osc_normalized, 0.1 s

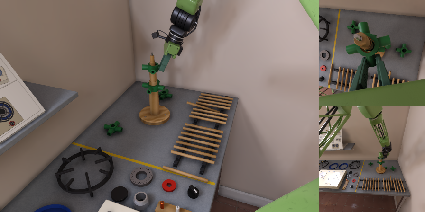R 906 49 245, 17 37 -91, 91 -42 0, 21. Base. Camera 24 465 688, 76 -35 -54, -43 -90 -3

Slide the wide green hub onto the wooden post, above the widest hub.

[0.000, 0.000, -0.016, 0.000, 0.000, 0.000, 1.00, 0.000, 0.000, 0.000]
